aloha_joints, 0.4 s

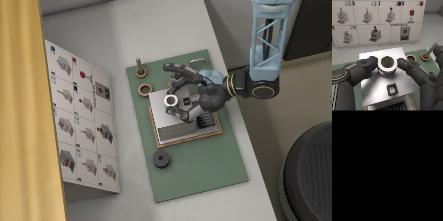R joints 4 60 5 124 1 -63 83, 762 9 170, 86 0 -51, 1 -100 2, 33, tips 0 -29 175, 30 95 176, 0 26 177, -30 95 176. Torso joints 772. Camera 670 555 1307, 9 -41 -91, -100 -6 -7
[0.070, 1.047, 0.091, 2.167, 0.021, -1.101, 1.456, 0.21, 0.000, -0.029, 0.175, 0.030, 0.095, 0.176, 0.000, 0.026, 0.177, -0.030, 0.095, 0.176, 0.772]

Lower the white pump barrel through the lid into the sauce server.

[0.070, 1.066, 0.092, 2.158, 0.022, -1.110, 1.454, 0.12, 0.000, -0.012, 0.169, 0.030, 0.095, 0.176, 0.000, -0.001, 0.167, -0.030, 0.094, 0.176, 0.772]
